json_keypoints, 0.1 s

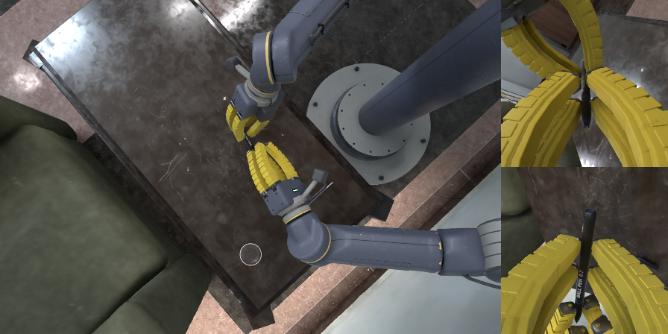R 554 -8 213, 38 26 -89, -91 -8 -41, 7. L 531 47 237, 17 -96 -21, -67 4 -74, 6. Camera 579 149 982, -2 -9 -100, -95 31 -1
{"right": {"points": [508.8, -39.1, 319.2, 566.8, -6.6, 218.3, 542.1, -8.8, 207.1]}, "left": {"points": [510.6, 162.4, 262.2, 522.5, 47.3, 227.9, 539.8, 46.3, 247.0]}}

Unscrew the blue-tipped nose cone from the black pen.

{"right": {"points": [509.0, -39.0, 319.0, 564.5, -6.9, 216.9, 545.0, -8.6, 208.1]}, "left": {"points": [512.2, 162.2, 263.1, 524.6, 46.6, 231.8, 539.6, 46.4, 245.1]}}
